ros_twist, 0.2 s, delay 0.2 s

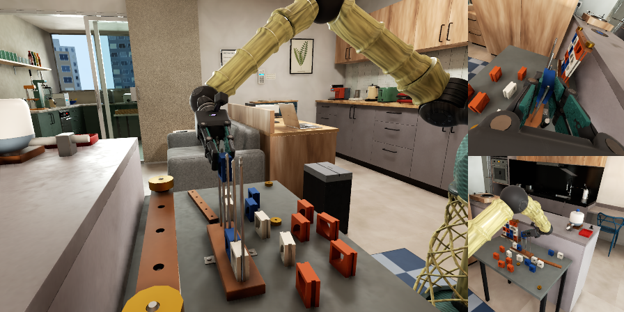R 859 -361 214, 31 83 -47, 94 -35 0, 22. Base. Camera 1145 106 350, -55 -80 -24, -82 57 -3

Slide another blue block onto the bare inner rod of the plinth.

twist: {linear: {x: -0.002, y: -0.002, z: -0.222}, angular: {x: 0.00, y: 0.00, z: 0.00}}
gripper: {position: 0.013}
cmd_vel: {linear: {x: 0.000, y: 0.000}, angular: {z: 0.00}}
